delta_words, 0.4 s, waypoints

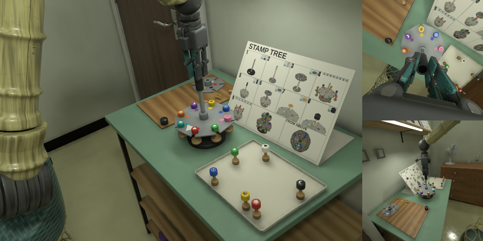R -25 512 1077, 0 100 0, 74 0 -68, 23. Base. Camera 779, -8 54 84, 99 15 0

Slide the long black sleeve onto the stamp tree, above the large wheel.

R down 63 tipaway 0 close 23 B500500500
